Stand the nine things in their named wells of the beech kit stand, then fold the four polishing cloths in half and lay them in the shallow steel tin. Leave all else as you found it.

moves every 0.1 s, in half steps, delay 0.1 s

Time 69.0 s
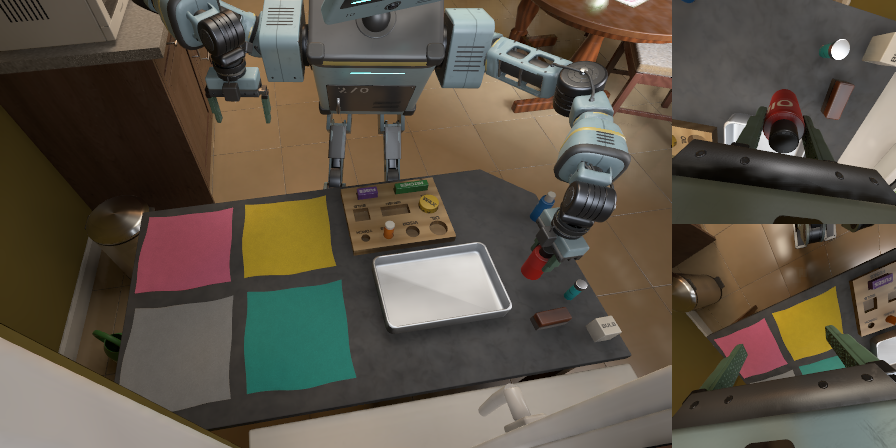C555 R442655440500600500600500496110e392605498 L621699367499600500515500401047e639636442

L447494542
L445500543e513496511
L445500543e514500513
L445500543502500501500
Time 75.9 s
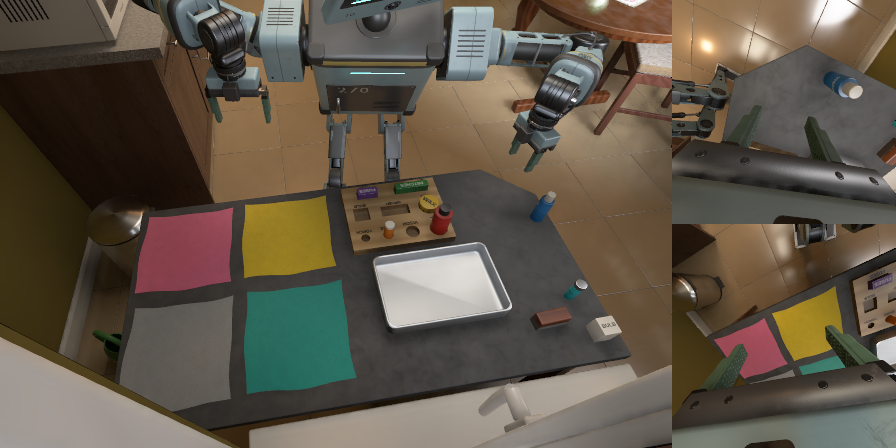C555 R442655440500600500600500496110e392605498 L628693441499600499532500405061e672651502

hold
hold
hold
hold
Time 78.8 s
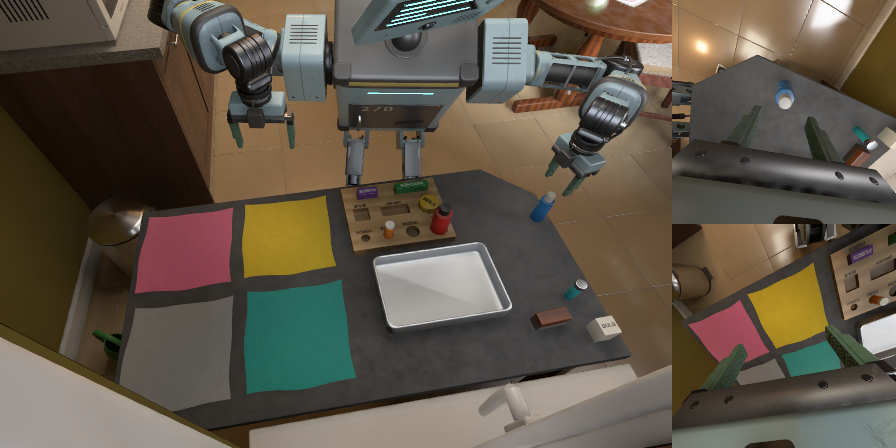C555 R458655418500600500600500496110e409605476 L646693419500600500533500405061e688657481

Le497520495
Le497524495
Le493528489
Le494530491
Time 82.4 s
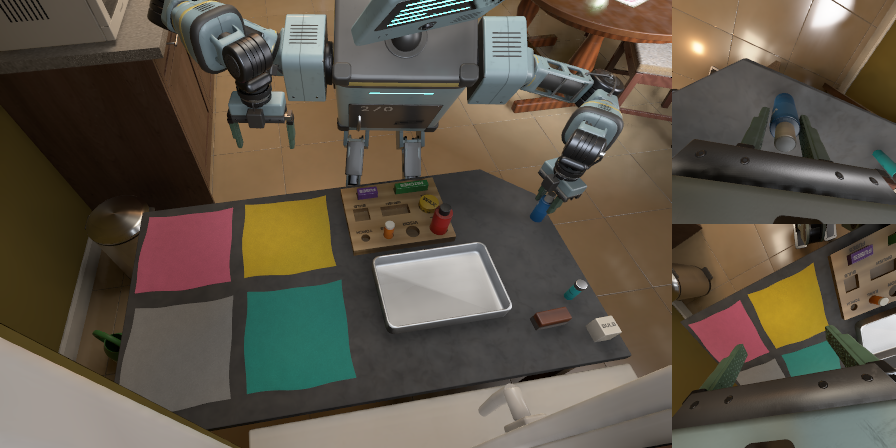C555 R458655418500600500600500496110e409604476 L647716420501600500532500405040e685671486

hold
L500500500500500500497
hold
L500500500500500500497
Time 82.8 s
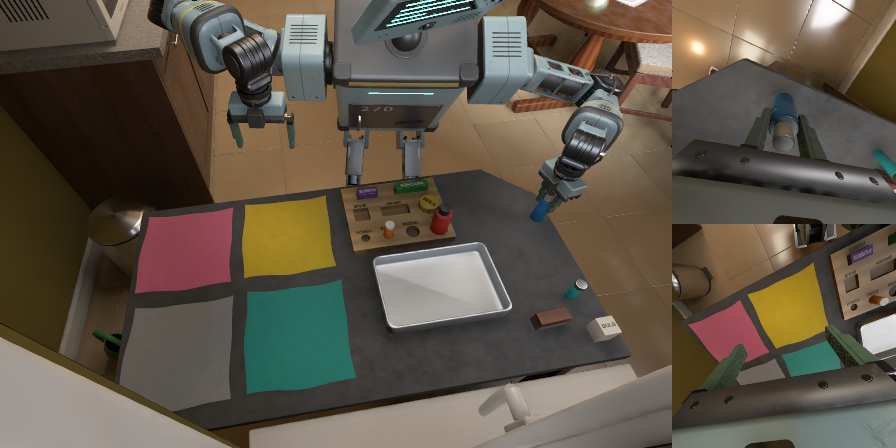C555 R458655418500600500600500496110e409604476 L647716419501600500532500405035e685671486

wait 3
Le498508499
Le492528500
Le483548498
Le478556495
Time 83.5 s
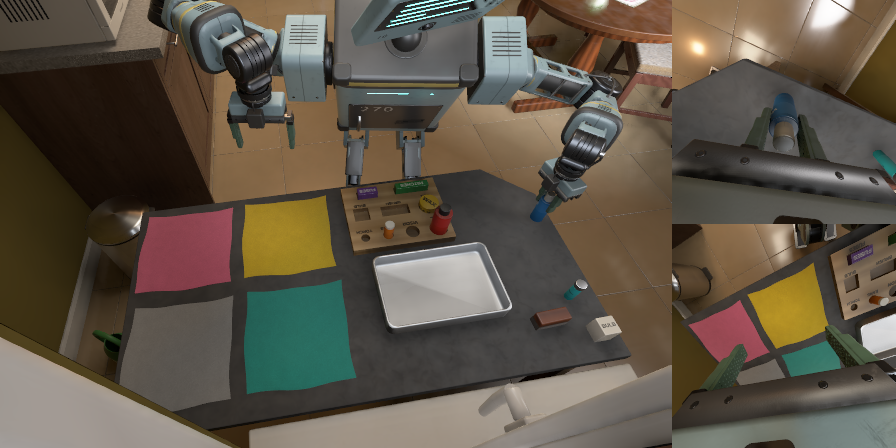C555 R458655418500600500600500496110e409605476 L647716420501600500532500405035e684673486

Le476558494
L500500498e473558492
Le480542493
hold
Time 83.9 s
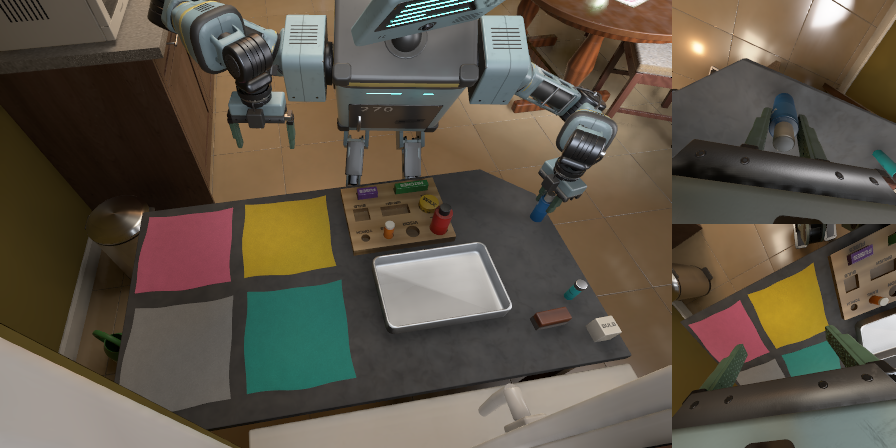C555 R458655418500600500600500496110e409605476 L647716420500600500532500405035e679686485

hold
hold
L500486500e510480498
L498470499e523454492
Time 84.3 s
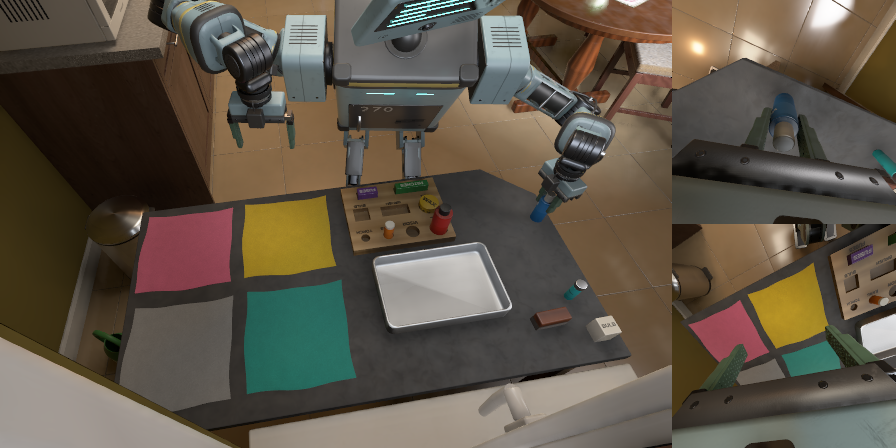C555 R458655418500600500600500496110e409605476 L647716419500600500532500405035e678688485

L483462490e533424475
L468462481e527428458
L463472476e514446449
L463486476e509458454
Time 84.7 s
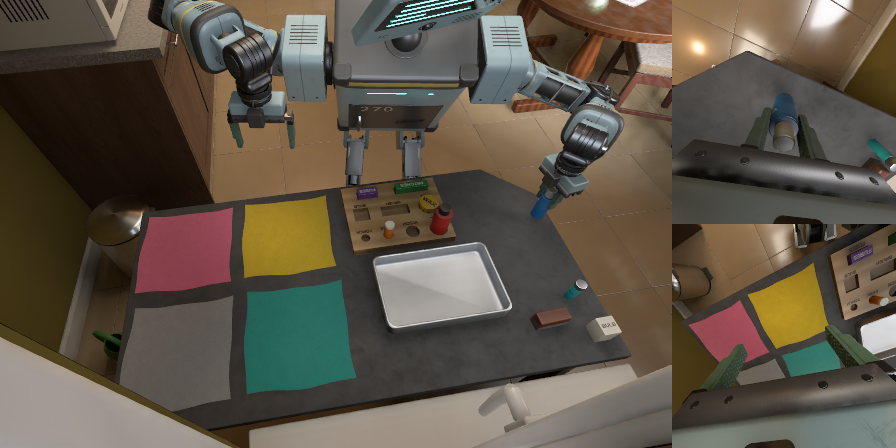C555 R458655418500600500600500496110e409604476 L644709417501600500532500405035e683675479

L464494478e503466454
L461492475500500502500e491500447
L453492471e476540436
L446490466e467546428
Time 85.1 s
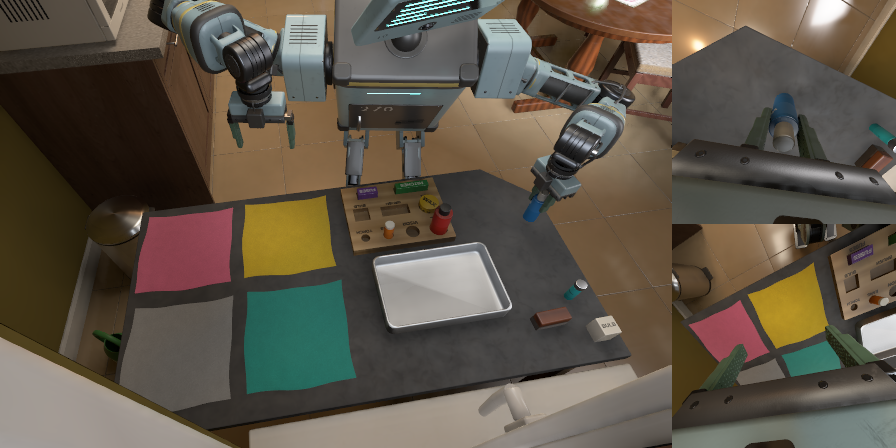C555 R458655418500600500600500496110e409604476 L635706412501600500532500405035e684670469

L441488463e466530422
L441488461e463514421
L438488460e464506423
L438486460e462496425
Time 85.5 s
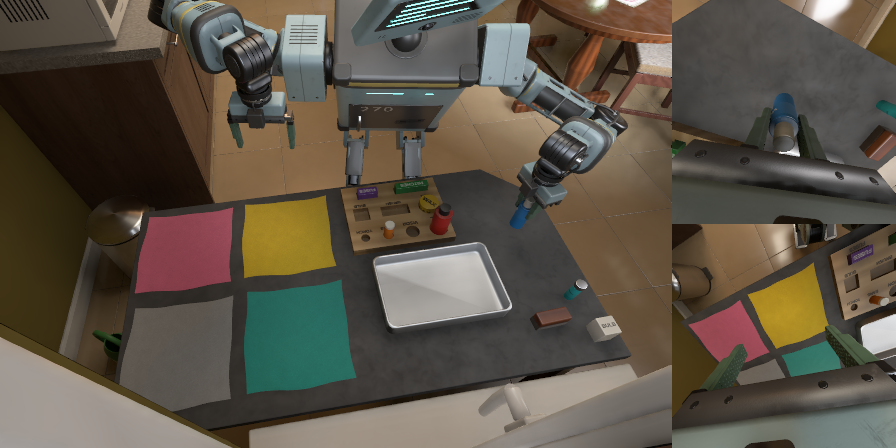C555 R458655418500600500600500496110e409605476 L623704405501600500532500405035e676677453

L438486460e463488429
L439486462e462482433
L437488464e461478436
L435488465e462472440
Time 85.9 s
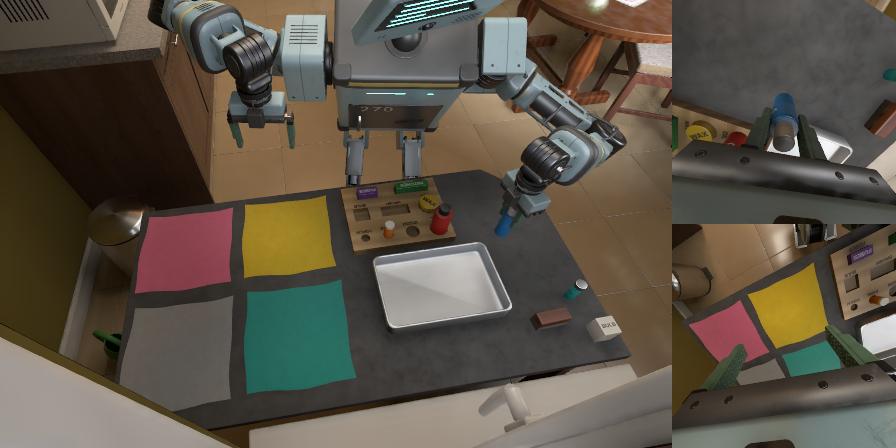C555 R458655418500600500600500496110e409604476 L610701396501600500532500405035e668675437

L434490467e459470442
L435490471e458466447
L432492476e456466449
L431494478e457460451
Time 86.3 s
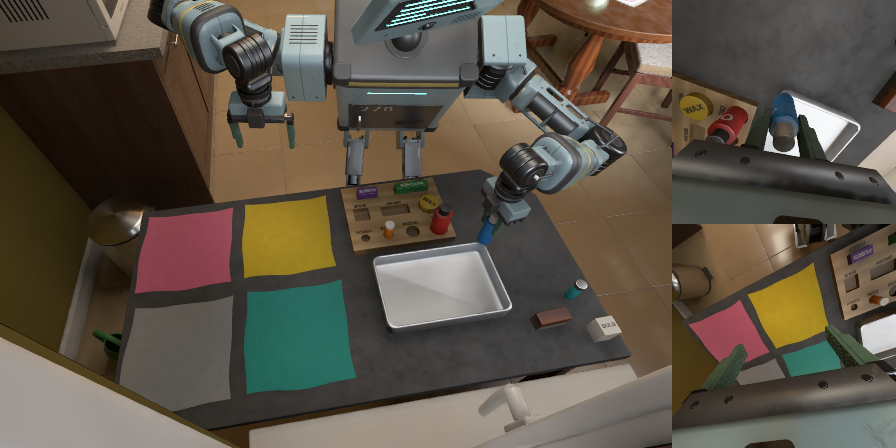C555 R458655418500600500600500496110e409604476 L595699389501600500532500405035e659669424

L428496483e453458454
L429496487e448464458
L428496492e443480461
L427498496e441478463
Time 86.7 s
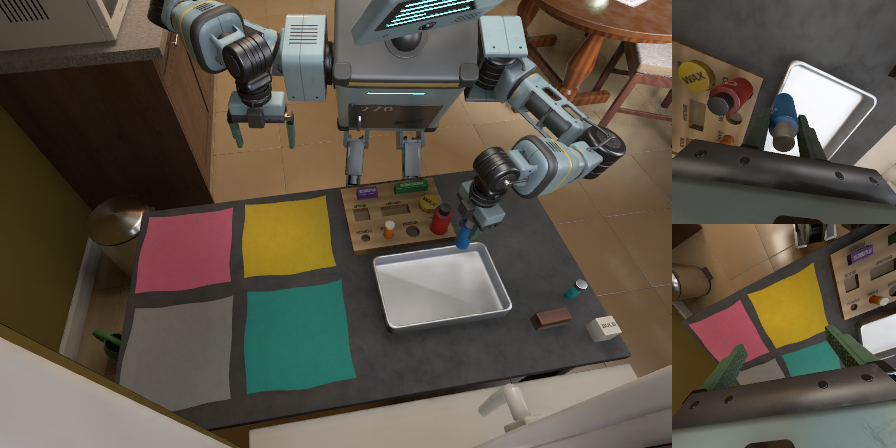C555 R458655418500600500600500496110e409604476 L580698385501600500532500405035e649661414

L426500500500500500500e440474466
L430502508e446484473
L434504525
L444504541
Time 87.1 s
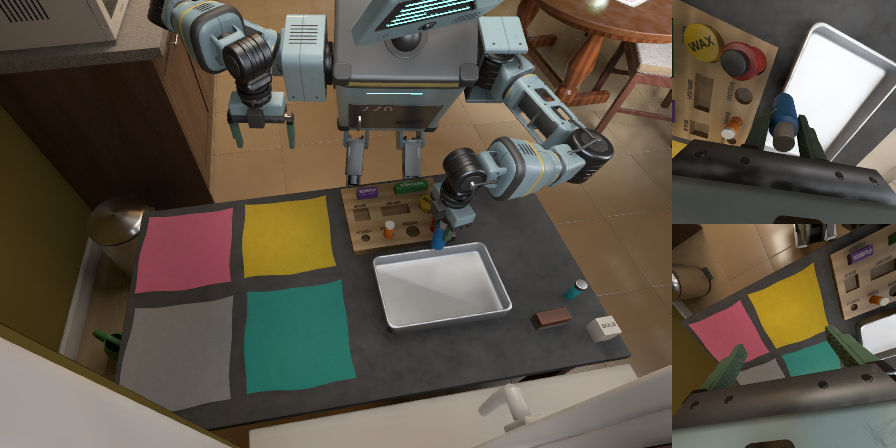C555 R458655418500600500600500496110e409604476 L564698385501600500532500405035e636656407

L463506557
L477512566
L485522562
L490530548
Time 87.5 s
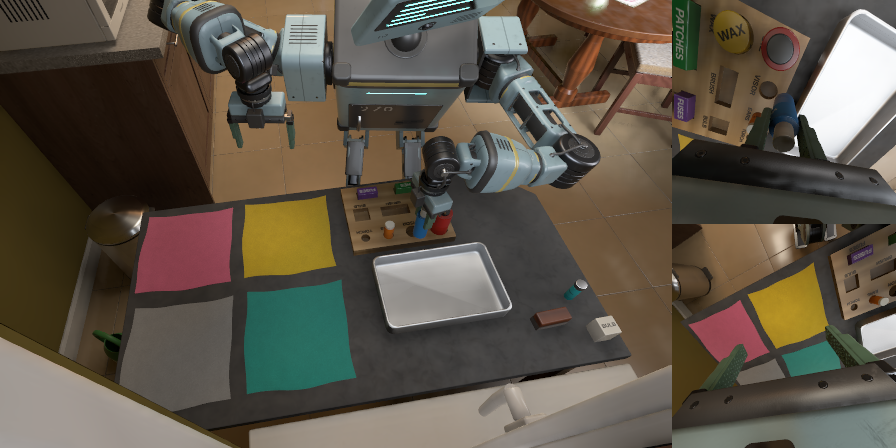C555 R458655418500600500600500496110e409604476 L555700396501600499532499405035e630659405

L495534528
L499530511
L500516502502500501500
hold
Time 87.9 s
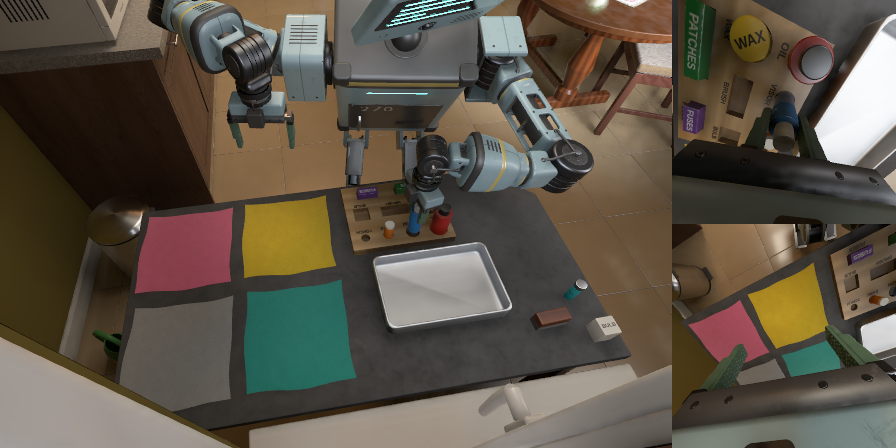C555 R458655418500600500600500496110e409604476 L554707403501600499532499405035e629663406

hold
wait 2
L500500498
L500502498
L500504498498500499500
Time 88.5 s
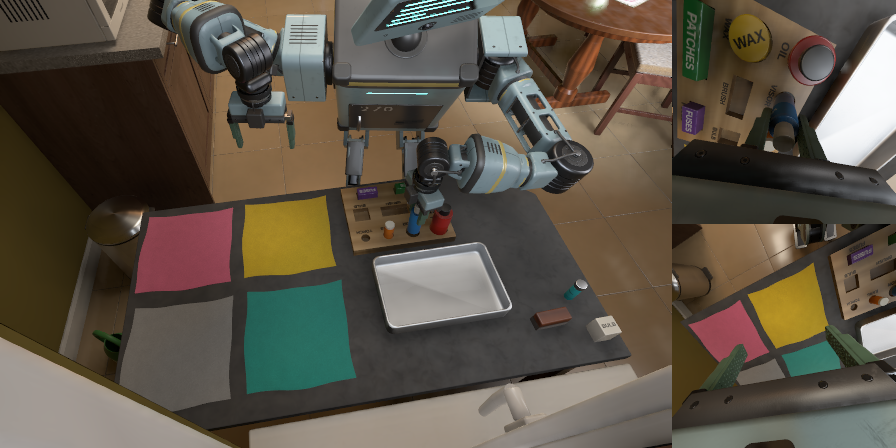C555 R458655418500600500600500496110e409604476 L554707403501600500532500405035e630663406

L500506498
L500504500
L500506500
L500510500
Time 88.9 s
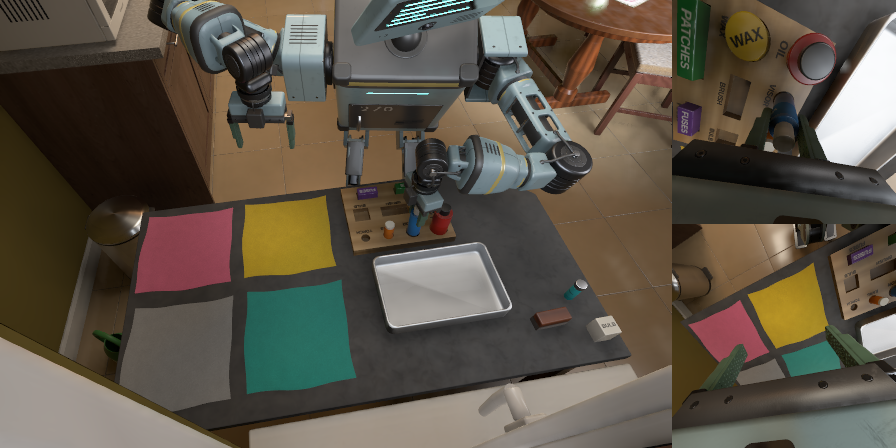C555 R458655418500600500600500496110e409604476 L554708403501600499532499405035e629664406

L500512500
L500514500
L500514500
L500514500e504502501
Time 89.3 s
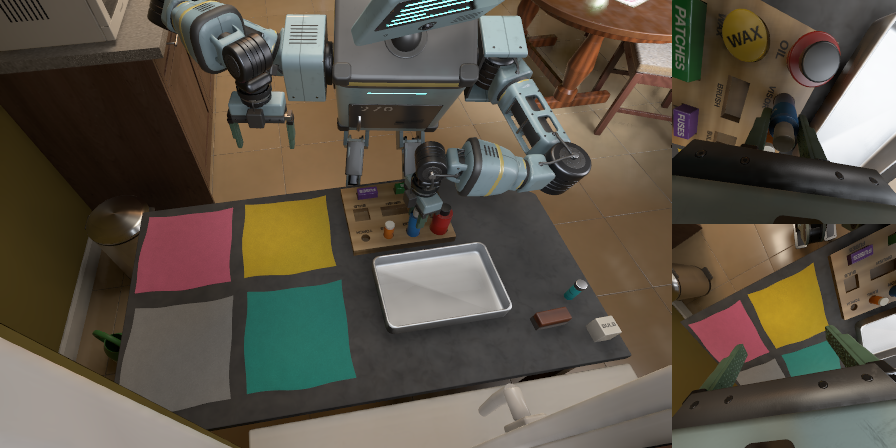C555 R458655418500600500600500496110e409604476 L554711403501600499532499405035e629665406

L500514500e504502501
L500508500e500500500
hold
hold
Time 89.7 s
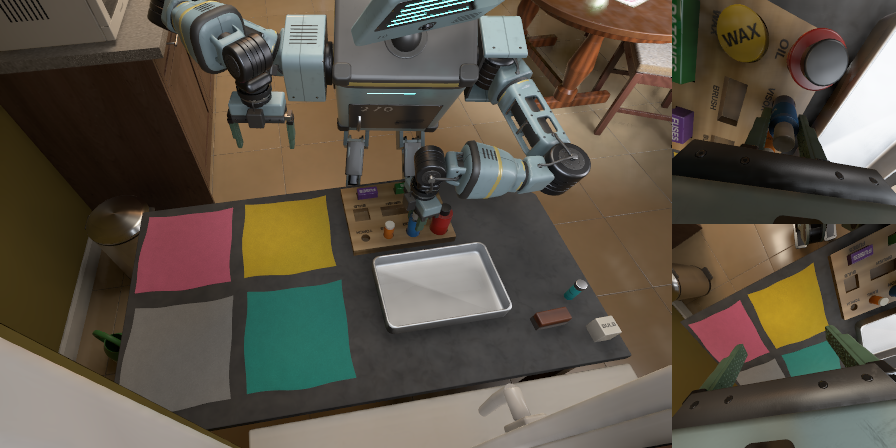C555 R458655418500600500600500496110e409605476 L554714403501600499532499405035e630666406

hold
hold
L500502500500500500517
hold
hold
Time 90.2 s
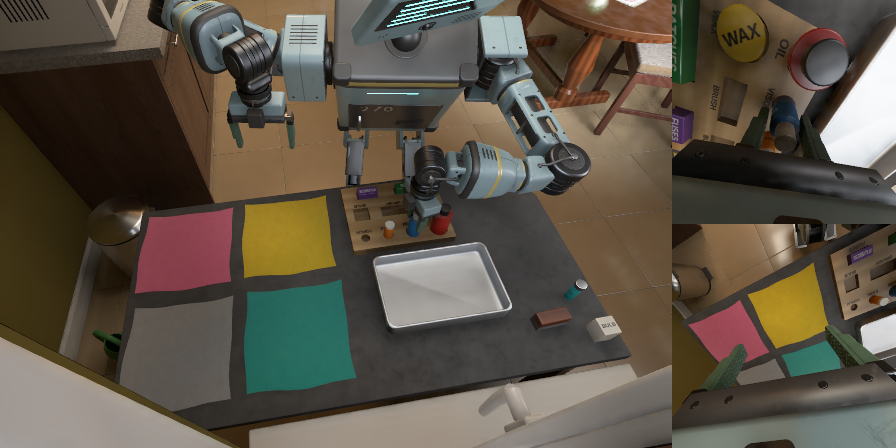C555 R458655418500600500600500496110e409605476 L554714403501600499532499405048e630666406

hold
hold
hold
L500484500
L500466500
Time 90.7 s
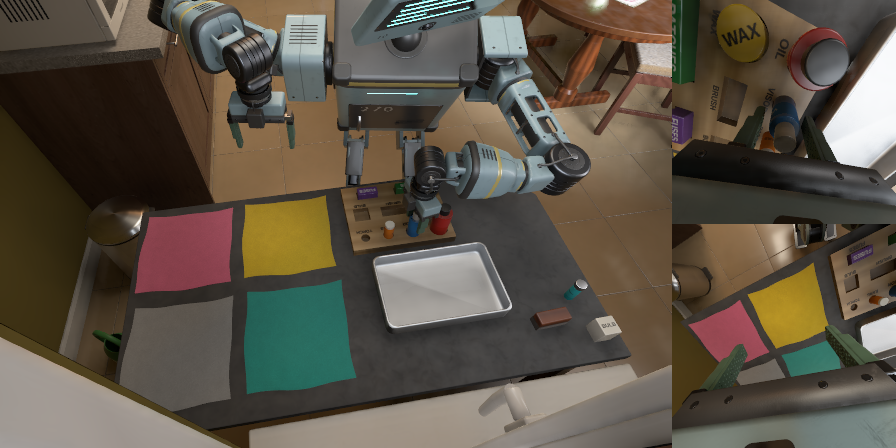C555 R458655418500600500600500496110e409605476 L554714403501600499532499405052e630666406

L500444500
L502432500
L509430496500496500500e509454496
L522440488500492500500e521438501
